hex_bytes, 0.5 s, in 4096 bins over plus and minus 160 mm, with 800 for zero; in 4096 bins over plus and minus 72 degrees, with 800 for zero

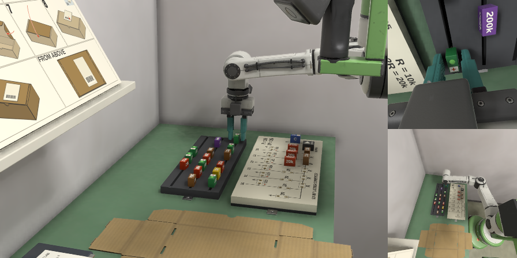R 134 514 1546, 0 100 0, -97 0 25, 29. Base. Camera 530, 0 30 95, 100 0 0

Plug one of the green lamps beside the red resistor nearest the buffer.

80080A80D800800800FFF800800800
